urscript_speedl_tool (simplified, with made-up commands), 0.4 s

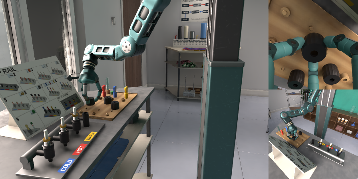R -235 383 1118, 0 100 0, 25 0 97, 36, tips 0 -25 152, 24 14 152, -23 13 152. Base. Camera 439, -1 29 96, 100 3 0

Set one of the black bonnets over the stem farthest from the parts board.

speedl(in_tool([0.062, -0.192, -0.086, 0.00, -0.01, -0.31]), a=5)
rq_move(219)
set_thumb([0.000, 0.000, 0.000])
set_index([0.000, 0.000, 0.000])
set_middle([0.000, 0.000, 0.000])
set_base([0.000, 0.000, 0.000])
